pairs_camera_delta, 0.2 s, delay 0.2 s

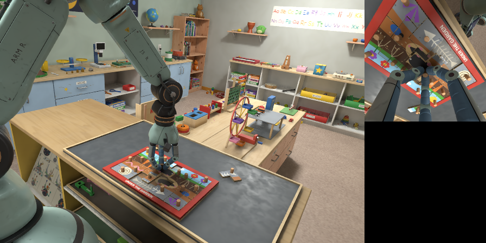R -66 141 778, -8 92 39, -94 -21 28, 6, tips 0 -11 146, 10 5 146, -10 6 146. Base. Camera 511, 8 -92 -39

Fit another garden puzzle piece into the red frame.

position x=-4 y=+21 z=+8 rotation rx=+0.2 ry=-0.7 rz=-0.1 grip=-6 thumb thumb_x=+0 thumb_y=+10 thumb_z=-5 index index_x=-14 index_y=-8 index_z=-9 middle middle_x=+16 middle_y=-8 middle_z=-10
